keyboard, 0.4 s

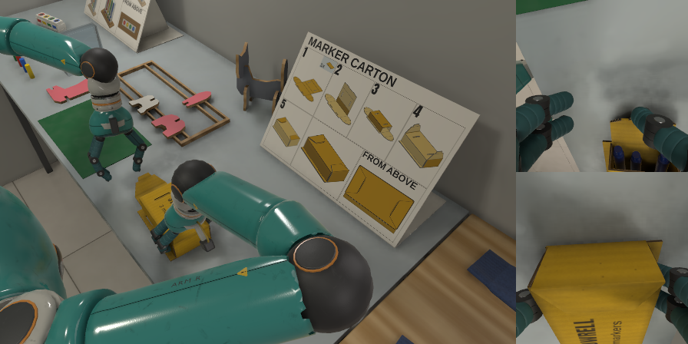R -157 685 512, -23 93 29, -81 -2 -59, 80, tips 0 -52 145, 12 45 147, -12 46 146. L -320 661 674, 3 95 -30, 88 12 46, 49, tips 0 34 146, 12 -32 147, -12 -32 147. Base. Camera 712, -1 71 71, 100 1 0

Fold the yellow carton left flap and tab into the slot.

R> d1 r1 i1 x15 L> d7 r6 w17 k2 e28 l27 x23 thumb 0 -6 -1 index 0 4 -1 middle 0 4 -1
